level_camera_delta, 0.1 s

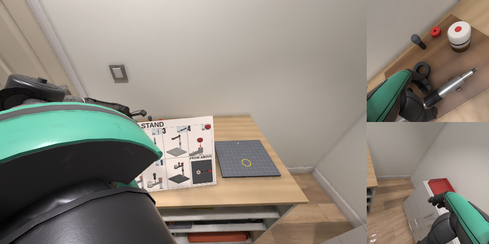R 471 205 -96, 0 100 0, 78 0 62, 96, tips 15 -12 123, 21 106 124, 4 106 125, -13 107 122, -28 104 102. L -297 556 585, 0 95 -31, 2 -31 -95, 36, tips 15 -21 124, 24 -73 125, 6 -72 125, -10 -40 66, -21 -39 60. Base. Head 52 36. Camera 593, -2 61 79, 100 4 0

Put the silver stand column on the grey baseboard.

R500500500 L500505500500500500499t500501500m500501500r500500499l500500500 B500500500
